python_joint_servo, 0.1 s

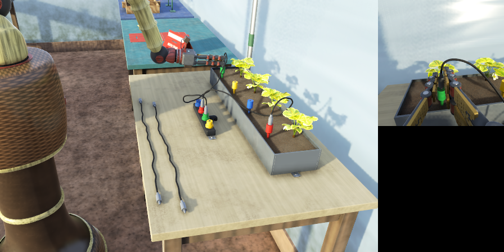R joints -4 63 21 74 -145 66 -12, 894 -78 157, 88 -46 -10, -46 -89 1, 12. Torso joints 361. Base. Camera -36 -1260 670, 47 73 -50, 84 -54 2
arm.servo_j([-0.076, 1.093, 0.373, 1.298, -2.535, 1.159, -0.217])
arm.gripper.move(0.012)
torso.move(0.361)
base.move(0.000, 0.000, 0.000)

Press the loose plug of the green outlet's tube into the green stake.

arm.servo_j([-0.075, 1.106, 0.374, 1.290, -2.540, 1.156, -0.211])
arm.gripper.move(0.000)
